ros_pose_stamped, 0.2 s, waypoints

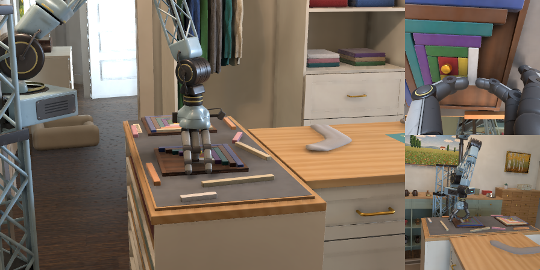R 405 -380 35, 0 1 -100, -66 -75 -1, 12, tips 0 -20 158, 30 105 171, 0 16 161, -30 105 171. Base. Camera -916 -1480 575, 75 60 -26, 63 -78 0
pose: {position: {x: 0.4053, y: -0.3796, z: 0.0346}, orientation: {x: -0.935, y: 0.354, z: 0.001, w: 0.004}}
gripper: {position: 0.0123}
thumb: {thumb_x: 0.0000, thumb_y: -0.0197, thumb_z: 0.1578}
index: {index_x: 0.0303, index_y: 0.1050, index_z: 0.1706}
middle: {middle_x: 0.0000, middle_y: 0.0158, middle_z: 0.1605}
ring: {ring_x: -0.0303, ring_y: 0.1053, ring_z: 0.1710}
base: {forward: 0.0000, left: 0.0000, turn_left: 0.000}

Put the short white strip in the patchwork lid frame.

pose: {position: {x: 0.4015, y: -0.3829, z: 0.0521}, orientation: {x: -0.936, y: 0.352, z: 0.003, w: 0.002}}
gripper: {position: 0.0147}
thumb: {thumb_x: 0.0000, thumb_y: -0.0204, thumb_z: 0.1576}
index: {index_x: 0.0303, index_y: 0.1070, index_z: 0.1695}
middle: {middle_x: 0.0000, middle_y: 0.0184, middle_z: 0.1605}
ring: {ring_x: -0.0303, ring_y: 0.1068, ring_z: 0.1699}
